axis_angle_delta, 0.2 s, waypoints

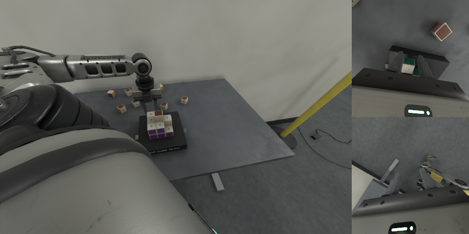R 339 -325 1011, 0 0 -100, -94 -34 0, 51. L 291 426 868, -1 -2 -100, 83 -55 0, 39. Base. Head 46 47. Camera 96 57 1247, 48 49 -73, 72 -70 0

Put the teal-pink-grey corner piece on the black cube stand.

right position: 0.0 0.0 0.0
left position: 0.0 0.1 0.1; rotation: -0.75 0.67 -0.03 0.8; gripper: 0.8
base: 0.0 0.0 0.0
